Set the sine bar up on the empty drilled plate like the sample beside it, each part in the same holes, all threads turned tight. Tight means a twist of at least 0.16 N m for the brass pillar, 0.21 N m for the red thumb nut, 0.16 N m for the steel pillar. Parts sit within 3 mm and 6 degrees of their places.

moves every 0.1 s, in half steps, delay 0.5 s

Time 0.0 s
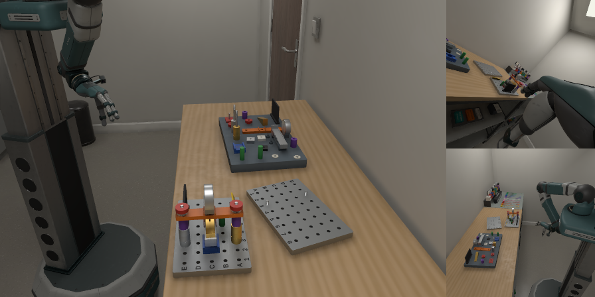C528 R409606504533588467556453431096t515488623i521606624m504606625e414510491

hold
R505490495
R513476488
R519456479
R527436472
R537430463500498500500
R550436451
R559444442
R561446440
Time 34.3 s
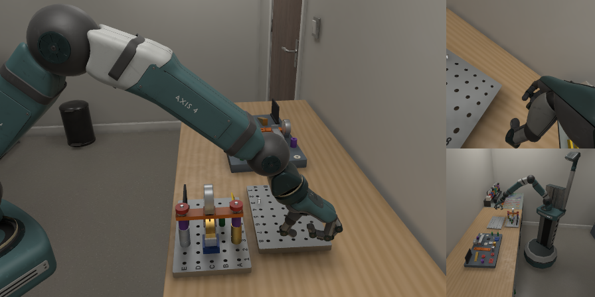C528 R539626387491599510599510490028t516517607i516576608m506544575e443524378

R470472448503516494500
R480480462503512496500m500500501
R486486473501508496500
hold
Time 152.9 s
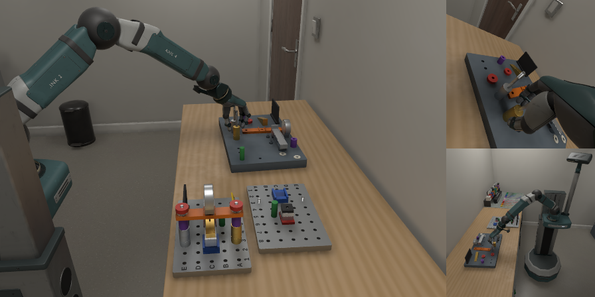C528 R509629539503600502581497558033t515523624i521571625m504571625e424534473

Rt500505500m500496500
Rt500504500i500496500m500496500
Rt500504500m500496500
Rt500504500i500496500m500501500
Rt500499500i500496500
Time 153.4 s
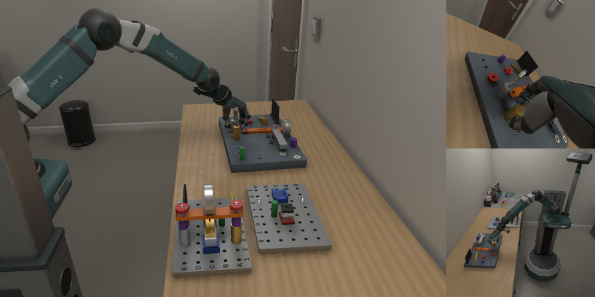C528 R509630539503600502581496558031t515524624i521570625m504570625e424534473

Rt499500500i501500500m500499500
Rt500507498i500497499m500496499
Rt501513496i500493497m500494498
R499494499t501511497i500494498m500496499
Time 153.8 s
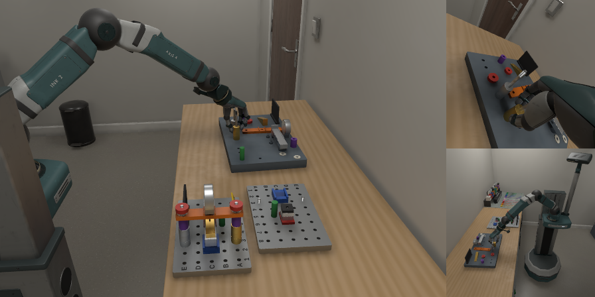C528 R509630539503600502581496558021t516530624i521565625m504566625e424534473

R500484500t501511497i500494498m500496499
R502468496t501512496i499493498m500495498
R501456489500502500500t501513496i499492498
R503448470500504500500t501515495i499491497m500494498
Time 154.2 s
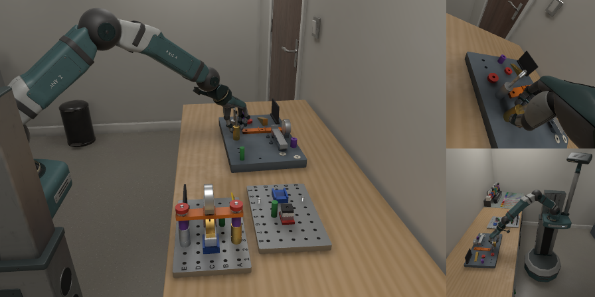C528 R509630539503600502581496558020t515530624i521564625m504566625e424534473

R506448444500508500500t501516495i500490497
R512456420500512500500
R513470403500516500500m500494498
R513484397499516501500
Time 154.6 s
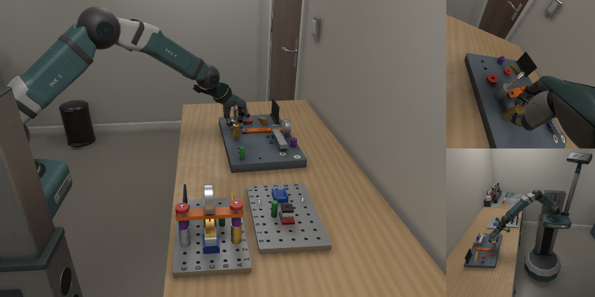C528 R509627538503600502581497558017t515532624i521563625m504565625e424533472

R513492395499516501500
R515496393500518500500
R516496392500518500500
R516496392500518500500
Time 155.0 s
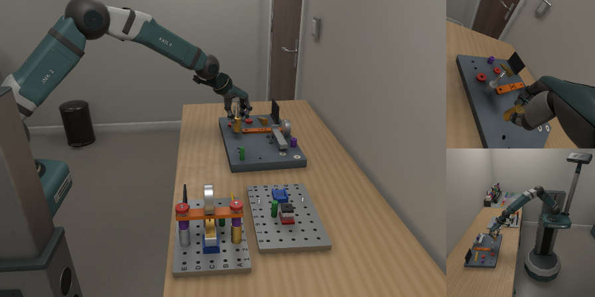C528 R510617528503600502584496554017t515532624i522563625m504565625e420525466

R515498390499518501500
R515496390499520501500
R515496390500520500500
R513498392500520500500
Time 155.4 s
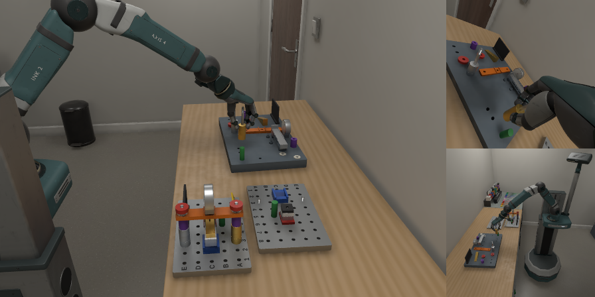C528 R513615506503600502590497543017t515532624i522563625m504565625e418520457

R513500392500520500500
R513504392499518501500
R515512393497518500500
R512524406499516499500
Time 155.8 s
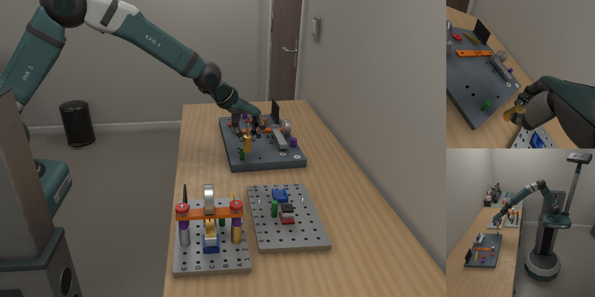C528 R516615484503600501595497530017t515532624i522563625m504565625e416517448

R510538427500514500500
R506546452500510500500
R503546476
R499534490i499490497m501493497
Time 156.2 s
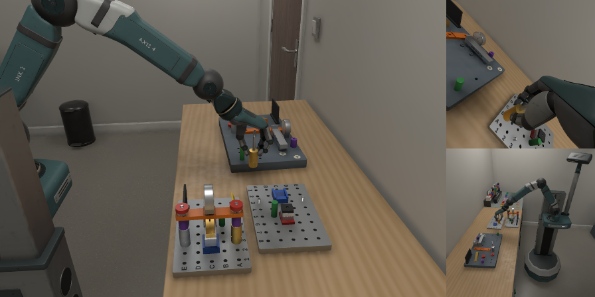C528 R519615462503600501599497516017t515532624i522563625m504565625e416515441

R499518496
R500508497
hold
hold
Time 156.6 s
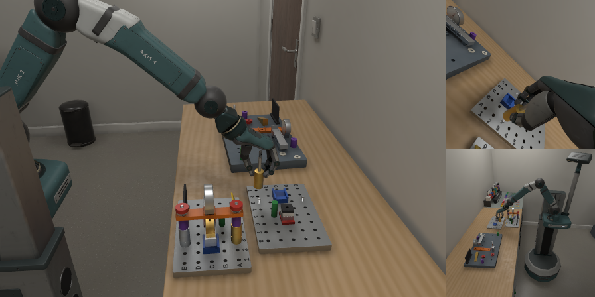C528 R521622447503600501600497506017t515532624i522563625m504565625e420518437

hold
hold
hold
hold
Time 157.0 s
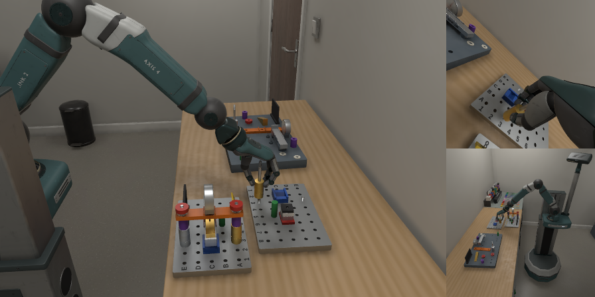C528 R521628446503600500600497505017t515532624i522563625m504564625e423520436

R500500503499498501500
R500502503497496500500
hold
R500504500499498499500
R500506500
R500508500499498501500
R500508500
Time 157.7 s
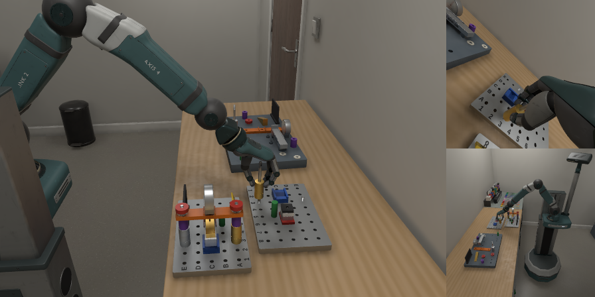C528 R521628446503600500600497506017t515532624i522563625m504564625e423520437

R500510500500500500500
R500510500
R500508500
hold
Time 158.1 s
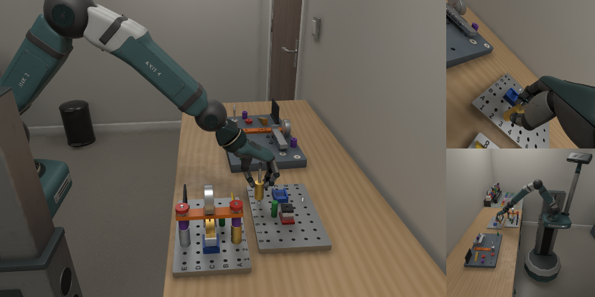C528 R521629446504600499600496507017t515532624i522563625m504564625e424520437

hold
R499502501t501508498i499495499m500497499
Rt500499500i500499500m500499500
Rt500498500i500502500m500502500
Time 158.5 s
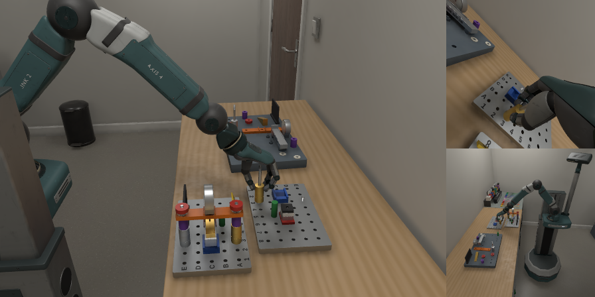C528 R521632446503600499600497508017t515532624i522563625m504564625e425521437

Rt500496500i500504500m500504500
hold
Ri500502500
Rt500498500
Rt500498500i500501500
R493500498501502501500t500498500
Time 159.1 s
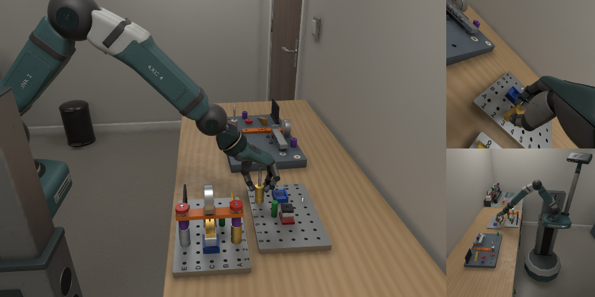C528 R521632446503600499600497508020t515530624i521565625m504566625e425522437

R483502496503504506500t500498500i500501500
R481502488501506507500
R487502474501506504500
R492502464500508503500
R491502463501508501500i498492499m500497499
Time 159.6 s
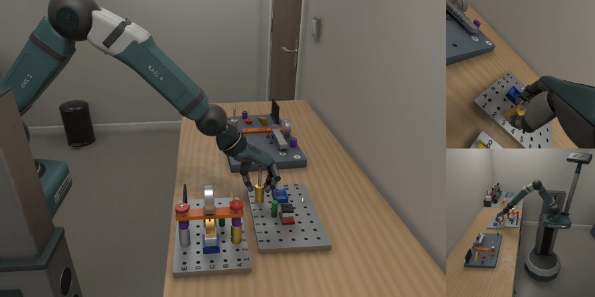C528 R521632446503600499600497508026t515527624i521567625m504569625e425522437

R507502475i498489499m500499500
R540502497500500500500i499491499
R549502515499496501500i500498500
R527502527500494500500i501502500m500501500
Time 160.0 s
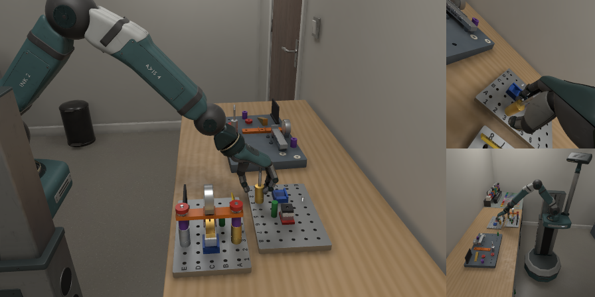C528 R519632444500600500600500505033t515525624i523576626m504571625e424521436

R502498533500494500500i501503500
R495498537500494500500
R501500540501494499500t505502500
R504500537501494499500t507505500
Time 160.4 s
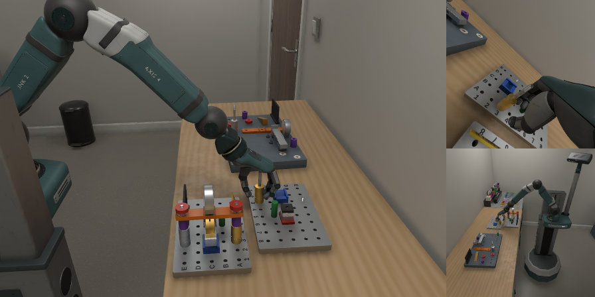C528 R521632439500600500600500501028t515525624i520566625m504568625e426522434

R487498530500494500500t506508500
R455498524500494500500t502504500
R447498510t499501500
R474500489500502500500t498499500
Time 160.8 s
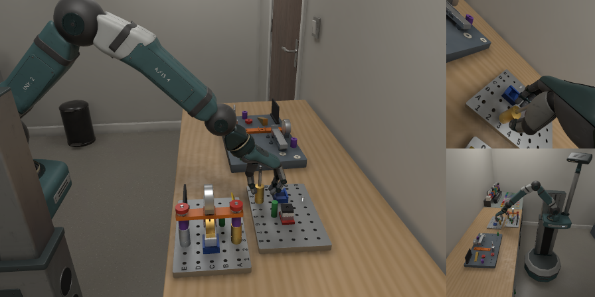C528 R524633445499600500600501506033t510520624i521568625m504569625e428524436

R500502473500506500500
R506502465501508501500
R501502453501508501500m499497500
R499502450501508501500m499493499
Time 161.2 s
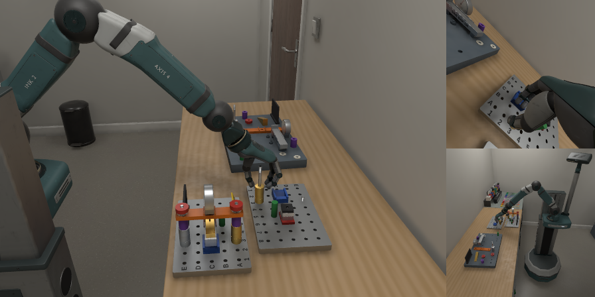C528 R521633452499600500600501510028t517526624i521569625m504569625e426522439

R496502453500508500500m499490498
R492502458500508500500i498493499m500493498
R507502472i498490499m500499500
R540500494i499491499m500502501
